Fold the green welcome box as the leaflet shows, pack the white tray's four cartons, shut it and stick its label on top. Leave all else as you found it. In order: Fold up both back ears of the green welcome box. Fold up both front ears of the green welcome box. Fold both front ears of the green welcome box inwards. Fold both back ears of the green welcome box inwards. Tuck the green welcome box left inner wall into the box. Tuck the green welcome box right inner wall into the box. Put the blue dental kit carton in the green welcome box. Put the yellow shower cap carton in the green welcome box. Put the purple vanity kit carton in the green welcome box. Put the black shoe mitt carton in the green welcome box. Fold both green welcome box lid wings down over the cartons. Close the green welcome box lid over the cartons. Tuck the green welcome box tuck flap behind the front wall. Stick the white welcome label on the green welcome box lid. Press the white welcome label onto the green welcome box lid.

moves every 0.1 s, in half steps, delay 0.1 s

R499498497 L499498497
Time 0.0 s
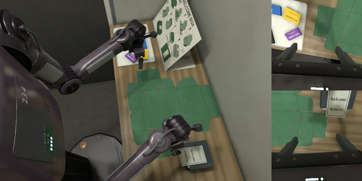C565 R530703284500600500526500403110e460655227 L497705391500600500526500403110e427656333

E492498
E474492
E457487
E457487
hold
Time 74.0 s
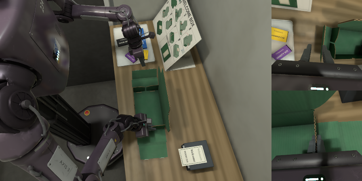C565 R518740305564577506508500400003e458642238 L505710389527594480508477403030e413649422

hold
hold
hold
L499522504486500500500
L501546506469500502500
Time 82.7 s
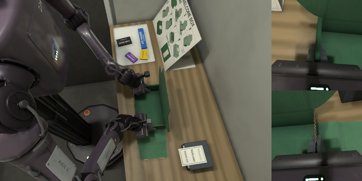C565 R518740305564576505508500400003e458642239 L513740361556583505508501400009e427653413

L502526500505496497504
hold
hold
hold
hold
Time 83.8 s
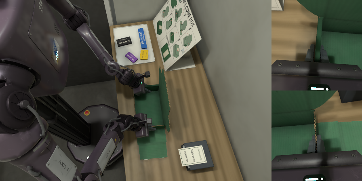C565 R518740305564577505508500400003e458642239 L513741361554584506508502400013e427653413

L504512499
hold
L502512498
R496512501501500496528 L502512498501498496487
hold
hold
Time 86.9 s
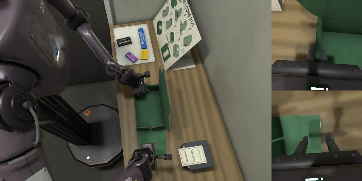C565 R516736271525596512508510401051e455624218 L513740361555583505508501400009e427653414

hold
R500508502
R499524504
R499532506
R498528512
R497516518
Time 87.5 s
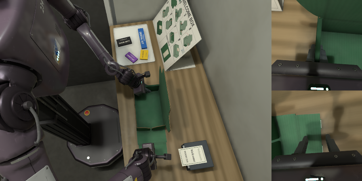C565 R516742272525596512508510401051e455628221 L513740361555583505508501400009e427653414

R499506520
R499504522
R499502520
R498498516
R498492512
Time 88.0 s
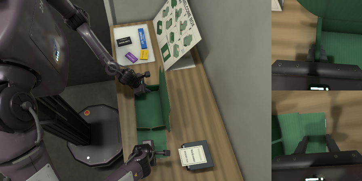C565 R516742275525596510508509401052e456630223 L513740361555583505508501400009e427653414

R498484512502498500500
R498480514500498500500
R498478516498500500500
R497476518
R497474522500498500500e507492497
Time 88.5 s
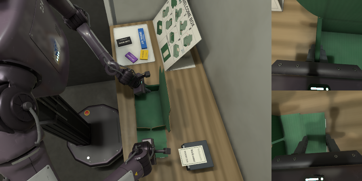C565 R516737275525597508508506400052e456628221 L513740361555583505508501400009e427653414

R496476526498498500500e508494499
R496476530498500500500
R497476532498500500500
R495482536
R494492540500498500500
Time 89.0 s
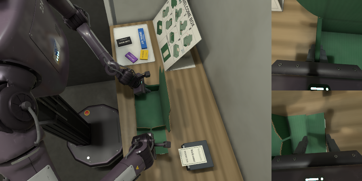C565 R515732279525597503508501400052e457627222 L513740361555583506508501400009e427653414

R497502532498498500466
R499506520
R501508510
hold
hold
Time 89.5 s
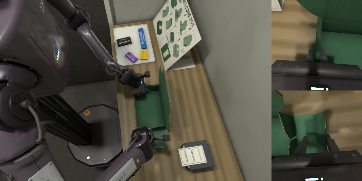C565 R515732284526597502509500400047e458630224 L513740361555583505508501400009e427653414

R497500504
hold
hold
hold
hold
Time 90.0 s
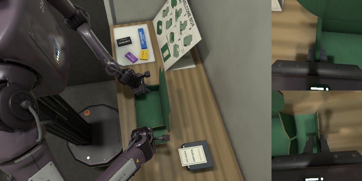C565 R515733284526597502509500400018e458630224 L513740361555583505508501400009e427653414

hold
R501500504500502500500
R501500506500502500482
hold
hold
hold
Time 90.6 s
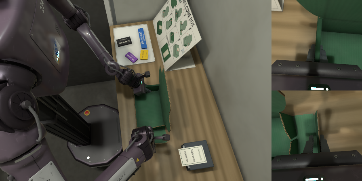C565 R515733285526597502508500400007e458631225 L513740361555583506508501400009e427653414

R500500502
hold
R500498500
R500490500
R500482502
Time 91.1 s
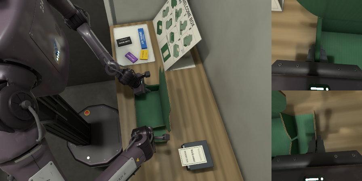C565 R515732285526597502508500400002e458630225 L514740361555583506508501400009e427653413

R499474504
R499466506
R498460512
R497458520
R496458528
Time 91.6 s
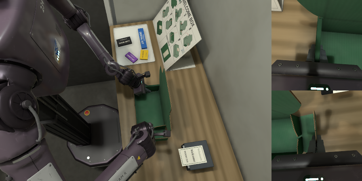C565 R515724288525597503508501400002e458629224 L514740361555583505508501400009e427653413

R497462532
R497464538e516508516
R496470542
R496478540 L499514506
R495484534
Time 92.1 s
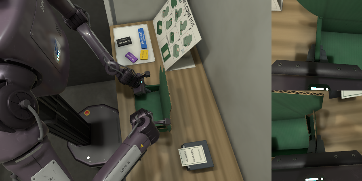C565 R514715297525597502508500400002e461631228 L514740361555583504508500400009e427652414

R494490525
R496496516502500498538
R497498508
hold
hold
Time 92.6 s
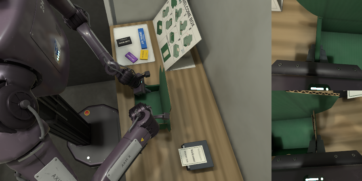C565 R514714302526597502508500400003e462634231 L514740361556583504508500400009e427652414

hold
R498500500500500500500
hold
hold
R501496496
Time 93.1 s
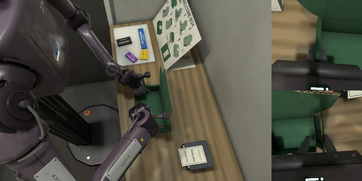C565 R514714302526597502508500400040e462634231 L514740361555583506509501400009e427653413

R502480474
R503466450502500500490
R504476430512500502500
R505494422522500503500
R507508420528500504500
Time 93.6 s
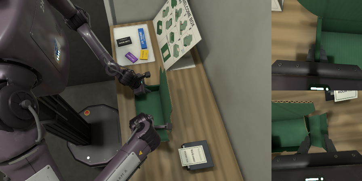C565 R515709290525597508508506401033e459627223 L514740361555583506509501400009e427653413

R506518426532500504500
R505530448534500505500
R502538472536498505500
R502542488536498505500
R500546500536500505530
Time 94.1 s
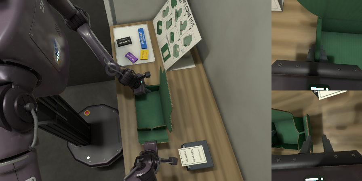C565 R516718275520589541508540409030e450615212 L514740361555583506509501400009e427653413

R496544530536500505500
R492538559531498506500
R490522581522498505500
R491508592512500502500e510534528
R489500593506500501500
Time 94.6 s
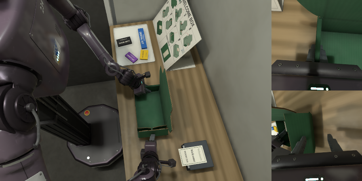C565 R515726288516578561506561421060e451625218 L514740361555583506509502400009e427653413

R490496587
R492496574
R494498558496500499493
R497500534489502494500
R500502516481504491500
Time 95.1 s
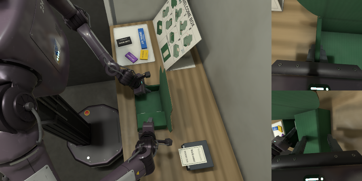C565 R513725308517578560507559420060e453632224 L514740361555583506509502400009e427653413

R501506504477504491500
R502508502475504490500
R502508502475504490500
R502508502475504490494
R504508503473504488500
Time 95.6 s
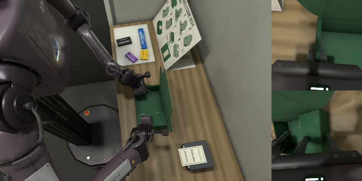C565 R514727308525587542508542409048e452634226 L514740361555583506509502400009e427653413

R503510505470504486500
R504510503468504485500
R502510500470504486493
R502510500476502486500e514512518
R504512503481500489500e518508517
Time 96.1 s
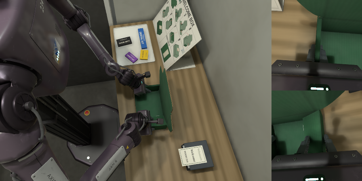C565 R515729308538591516508514401041e453638230 L514740361555583506509502400009e427653413

R504514501483500490500
R504514499484500488487
R509518495490500486500
R512522502500500484490
R515524496503500482490
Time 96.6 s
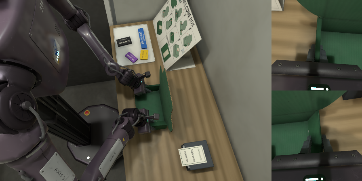C565 R517733307548587503508499400024e457639234 L514740361555583507510502400009e427653413

R513526496503500482490
R511528493498500488500
R509528495495500495500
R505524495
R503520496
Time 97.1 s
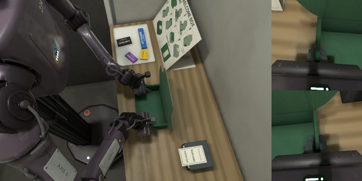C565 R519738306557582504509499400015e459640236 L514740361555583507510502400009e427653413

R501514496
hold
R499508496496502499493
R498506498498502500493
R498506498498502500493
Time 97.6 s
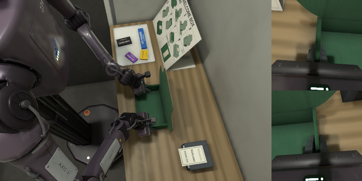C565 R519739305557582504509499400014e459641237 L514740361555583507510502400009e427653413

hold
hold
hold
hold
R500504500500500500494
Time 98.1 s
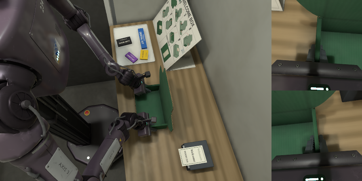C565 R519739305557582504509499400010e459641237 L514740361555583507510502400009e427653413

R500504500498502498495
R500504500496502497495
hold
hold
R500504500496504497507
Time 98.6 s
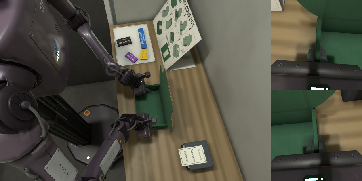C565 R519739305557582505510499400008e459640236 L514740361555583507509502400009e427653413

hold
R500510500
R500516500
R500522500
R500526500
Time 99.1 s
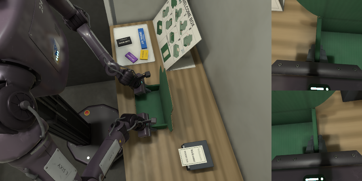C565 R519739305557582505510499400009e459641237 L514740361555583507509502400009e427653413

R500528500
R500530500496504499507
hold
hold
R502524500
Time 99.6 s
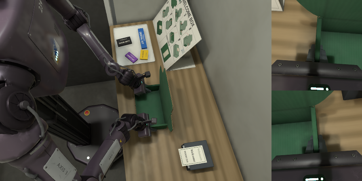C565 R519740305556583505509499400010e458641237 L514740361555583507509502400009e427653413

R502524500497502495510
R502524500497502495503
R502522500499504496497
R502522502499504494500
hold
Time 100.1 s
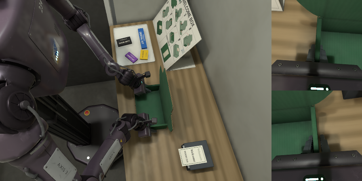C565 R519741305555584504509499400018e458641238 L514740361555583507509502400009e427653413

hold
R502522502499502494497
hold
hold
R504516503
R504510503e509504511
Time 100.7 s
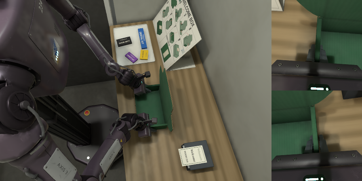C565 R519741305555584503509498400014e458641238 L514740361555583507509502400009e427653413

hold
hold
R502510502499502494517 L498512502503500496521
hold
hold
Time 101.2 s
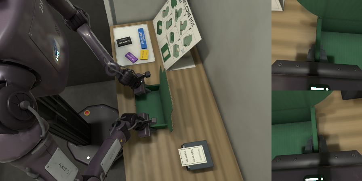C565 R519740305556583503508498400014e459641238 L514740361555583507510502400009e427653413

hold
hold
hold
R499510504
R495492503 L496490501
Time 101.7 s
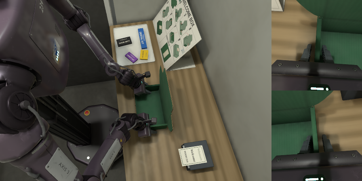C565 R519740305556583503508498400031e459641238 L514740361555583507509502400030e427653413

R488470502 L492460501
R480442497 L492424501501500494500
R472420496 L486404500501500496524e496480544
R473416488500500500500 L482414516502508500500
R481420479501500504519 L483434536503516505500
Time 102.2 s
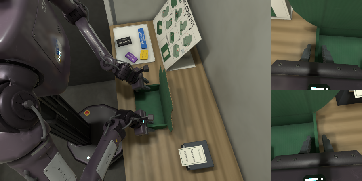C565 R514724304556583502508498400031e458635229 L511722363556583506507503400030e424649423

R493440463501498510500e483454449 L484464554505524507500
R504462444499498520500e478456454 L485486563507528507500
R509476435501498524500e479466465 L484496568507530509500
R510484433501498524500e488474474 L482496572507532511500
R506488440499498520500 L481498576508534511500
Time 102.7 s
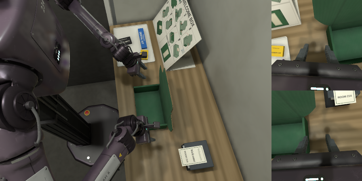C565 R514714289542591504510500401050e452624217 L507717380550587498480509402054e415640437

R505490452500500516500 L483500576508534511500
R502494470500500512500 L485504577507532511500
R500498488 L489508577506532513500
L493512578508534513500
L497514576509534511500
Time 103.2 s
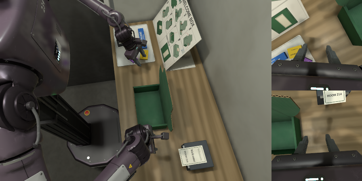C565 R515712283534594504511501401050e453622216 L504718401538592490449512415054e415630447

L499516577507532511500
L500516575507532511500
L500516575509534511500
L500516575509534511500
L499516577509532511500
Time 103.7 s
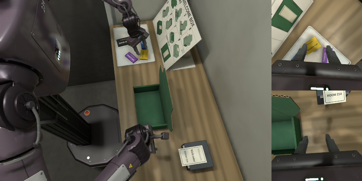C565 R515712283534594504510500401050e453622216 L504723422524596487424511436054e421625450

L499516577509534511500
R498498498 L500516575509534511500
L500516575509532511500
L500516575507532509500
L500516575509534509500
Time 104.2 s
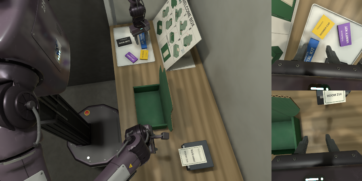C565 R515712283534594504510500401050e453621216 L505727443511599489407506463054e431624450

L500516573509532511500
L500514569508530511500
L499508550507524507500
L497502522
hold
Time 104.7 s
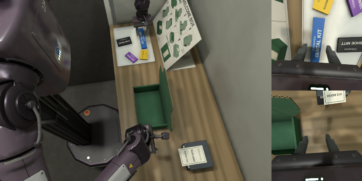C565 R516712283534594504510500401050e453621216 L505731458501600493401500486054e442624446

hold
L498498500
hold
hold
hold
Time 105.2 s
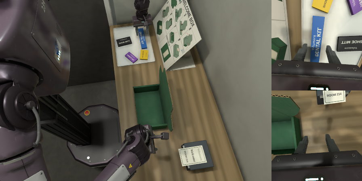C565 R515712283534594504510500401050e453621216 L505731458501600493401500486054e442624446

R498500500
R498500498 L497496495
hold
R498500498
hold
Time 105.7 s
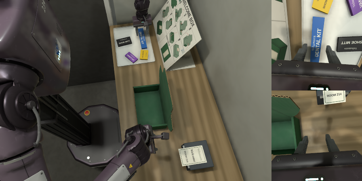C565 R515712282534594504510500401050e453621216 L505731458501600493401500486054e442624447

hold
L500524500
L500550500500502500500
L500552498
L498538500
L498518500
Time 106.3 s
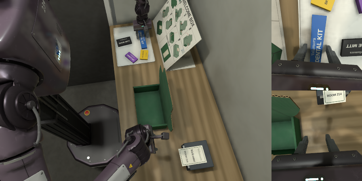C565 R516713282534594504510500401050e453622216 L506741458501600493401500487054e449628440

hold
hold
L496498497500500500473
hold
hold
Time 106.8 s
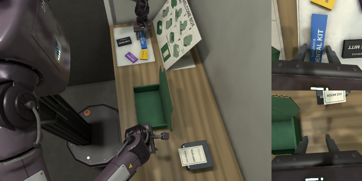C565 R515712282534594504511500401050e453621216 L505742458501600493401500487054e449628439

L498498500
hold
hold
L498498498500500500492
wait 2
L498470498
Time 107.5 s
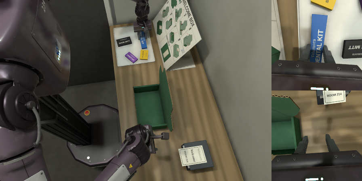C565 R515712282534594504511500401050e453621216 L506742458501600493401500487034e450628439

L497442493
L495428477
L495430451
L495448424
L497468405
